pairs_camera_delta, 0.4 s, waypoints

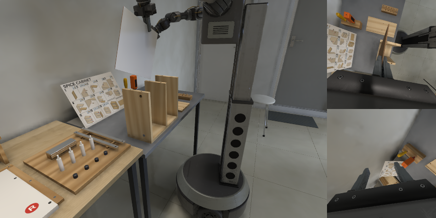R -157 -571 1448, -79 60 11, 59 70 42, 70. L -84 -441 965, 14 78 61, 88 19 -44, 3. Base. Camera 1279, -3 -91 -40

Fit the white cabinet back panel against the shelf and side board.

R: position x=+0 y=+0 z=+0 | L: position x=+0 y=+2 z=+6 rotation rx=-1.1 ry=+0.9 rz=-0.6 grip=-2 | base forward=+0 left=+0 turn_left=+0.0
